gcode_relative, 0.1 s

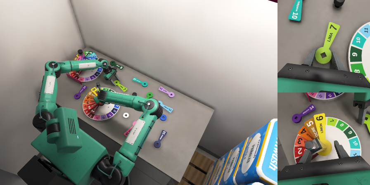R 463 237 94, 17 52 -84, 95 -32 0, 64. L 688 267 16, 3 -54 -84, -100 -6 0, 48. Base. Camera 14 -452 1371, 43 31 -84, 58 -81 -1

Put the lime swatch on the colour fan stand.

T1 G91 G1 X-0.4 Y-2.8 Z2.0
T2 G91 G1 X-0.8 Y0.1 Z3.5 A0.0 B0.0 C0.0 S42.2
